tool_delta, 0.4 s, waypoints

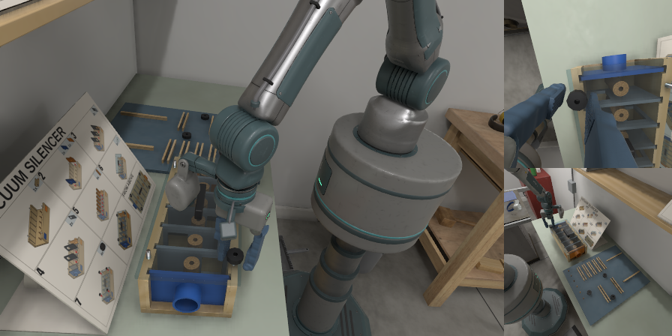R 23 491 408, 0 100 0, -93 0 38, 38. Base. Camera 621, 8 58 81, 99 -14 0

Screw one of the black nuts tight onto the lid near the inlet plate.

R514493500500500392500 B500500500
